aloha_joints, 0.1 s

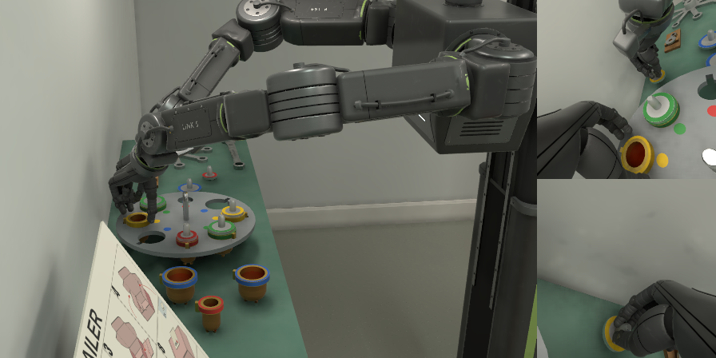R joints 91 25 -122 78 55 -59 100, 639 -176 812, 0 0 -100, 89 -45 0, 3, tips 13 32 104, 20 47 105, 5 50 106, -8 34 53, -17 33 48. L joints 92 18 -113 73 91 -32 11, 621 2 861, 0 1 -100, -69 72 1, 50, tips 13 -8 104, 20 -70 105, 5 -72 105, -8 -34 50, -18 -34 45. Torso joints 685. Base. Camera 539 1175 1419, -12 -91 -39, -99 13 1
[1.598, 0.315, -1.975, 1.267, 1.591, -0.566, 0.194, 0.62, 0.013, -0.008, 0.104, 0.020, -0.070, 0.105, 0.005, -0.072, 0.105, -0.008, -0.034, 0.050, -0.018, -0.034, 0.045, 1.590, 0.441, -2.126, 1.359, 0.957, -1.022, 1.748, 0.04, 0.013, 0.032, 0.104, 0.020, 0.047, 0.105, 0.005, 0.050, 0.106, -0.008, 0.034, 0.053, -0.017, 0.033, 0.048, 0.685, 0.000, 0.000, 0.000]

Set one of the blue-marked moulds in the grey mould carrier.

[1.651, 0.385, -1.960, 1.354, 1.603, -0.599, 0.192, 0.70, 0.013, -0.003, 0.104, 0.020, -0.075, 0.105, 0.005, -0.075, 0.105, -0.008, -0.035, 0.052, -0.018, -0.033, 0.048, 1.671, 0.443, -2.107, 1.428, 1.010, -1.059, 1.694, 0.00, 0.014, 0.043, 0.101, 0.019, 0.042, 0.103, 0.005, 0.042, 0.103, -0.008, 0.034, 0.052, -0.017, 0.033, 0.047, 0.688, 0.000, 0.000, 0.000]
